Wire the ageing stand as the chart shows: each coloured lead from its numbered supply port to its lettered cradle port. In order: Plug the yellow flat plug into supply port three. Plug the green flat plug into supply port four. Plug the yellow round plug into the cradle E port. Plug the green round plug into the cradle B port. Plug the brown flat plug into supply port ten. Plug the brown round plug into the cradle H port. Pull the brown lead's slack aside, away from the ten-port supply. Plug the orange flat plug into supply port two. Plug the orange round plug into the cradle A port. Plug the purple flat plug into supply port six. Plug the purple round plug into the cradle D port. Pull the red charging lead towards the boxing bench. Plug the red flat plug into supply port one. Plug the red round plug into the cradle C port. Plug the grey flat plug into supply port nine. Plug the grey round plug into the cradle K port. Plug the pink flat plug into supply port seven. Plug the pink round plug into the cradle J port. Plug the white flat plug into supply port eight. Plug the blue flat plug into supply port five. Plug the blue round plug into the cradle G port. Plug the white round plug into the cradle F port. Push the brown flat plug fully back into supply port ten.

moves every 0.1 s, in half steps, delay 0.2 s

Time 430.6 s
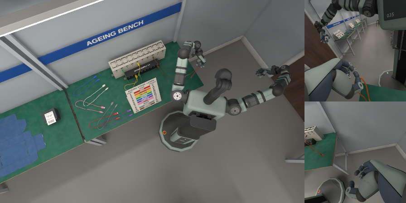C573 R731843423430559461501556583010t514523591i514555591m506537562r492534556e719783365 L611853448484590459407500537000t515470591i517460591m506462553r492464547e562780432

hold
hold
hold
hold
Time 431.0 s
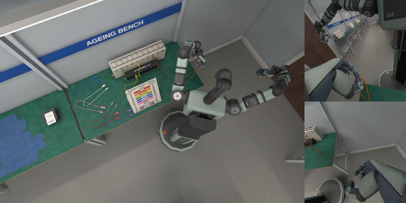C573 R731843423430559461501556583010t514523591i514555591m506537562r492534556e719783365 L611853448484590459407500537000t515470591i517460591m506462553r492464547e562780432

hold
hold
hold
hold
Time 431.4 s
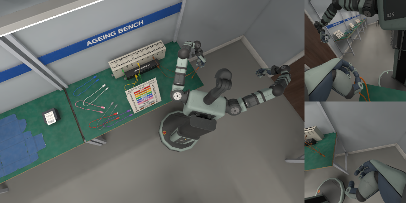C573 R731843423430559461501556583010t514523591i514555591m506537562r492534556e719783365 L611853448484590459407500537000t515470591i517460591m506462553r492464547e562780432

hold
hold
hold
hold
